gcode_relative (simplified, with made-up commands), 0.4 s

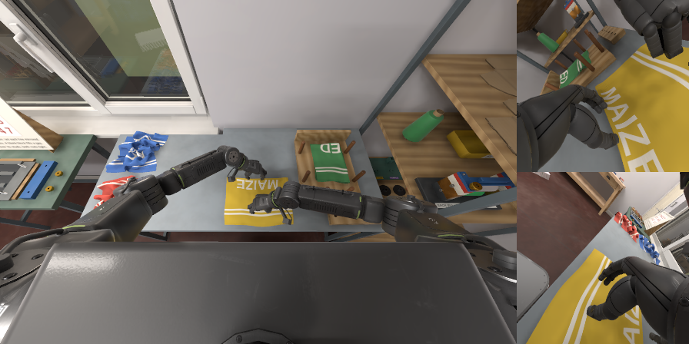R 308 -9 59, 1 0 -100, 6 100 0, 46, tips 12 10 105, 20 69 105, 6 69 106, -9 34 56, -18 33 50. L 462 15 58, 0 1 -100, -8 100 0, 46, tips 13 -10 104, 20 -69 105, 5 -69 105, -9 -34 55, -18 -33 50. Base. Head 0 62. Camera 118 0 761, 47 0 -88, 0 -100 0

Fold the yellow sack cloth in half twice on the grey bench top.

T1 G91 G1 X-10.8 Y6.9 Z-43.3 A0.0 B0.1 C0.9 S46.1
T2 G91 G1 X-2.7 Y-8.4 Z-42.7 A-0.1 B0.0 C-0.9 S46.0
